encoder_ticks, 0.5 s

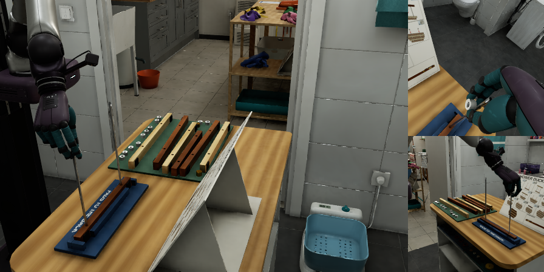R joints 34 37 -18 90 20 16 12, 497 -441 245, 21 8 -97, 35 -94 0, 7, tips 14 37 124, 25 61 126, 6 56 124, -10 43 56, -22 42 51. Torso joints 753. Base. Camera 1011 -1160 689, -26 86 -44, 96 28 0
2433,2474,1846,3070,2275,2229,2189,7,14,37,124,25,61,126,6,56,124,-10,43,56,-22,42,51,753,0,0,2048

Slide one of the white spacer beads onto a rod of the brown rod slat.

2513,2608,1957,3084,2294,2063,2148,0,17,48,120,22,50,122,6,54,122,-11,42,56,-21,41,52,753,0,0,2048
